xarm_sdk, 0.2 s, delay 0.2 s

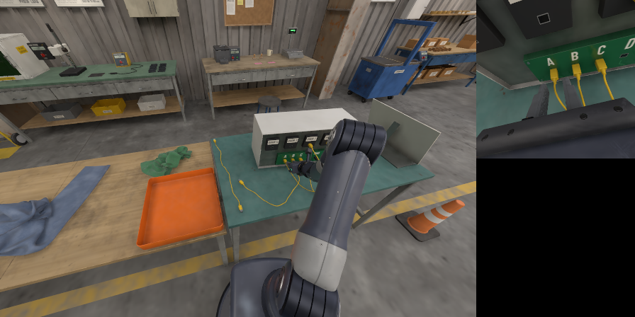R 645 -150 106, 80 17 -58, 22 -98 1, 27. Base. Head 0 45. Camera 23 152 760, 71 0 -70, 0 -100 0
arm.set_servo_cartesian([645.1, -149.7, 105.6, 179.0, -54.8, 13.3])
arm.set_gripper_position(207)
base.move(0.0, 0.0, 0.0)
head.move(0.0, 44.7)

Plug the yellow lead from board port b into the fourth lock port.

arm.set_servo_cartesian([614.7, -51.9, 103.5, 179.8, -54.7, 23.4])
arm.set_gripper_position(298)
base.move(0.1, 0.1, 0.0)
head.move(0.1, 44.7)
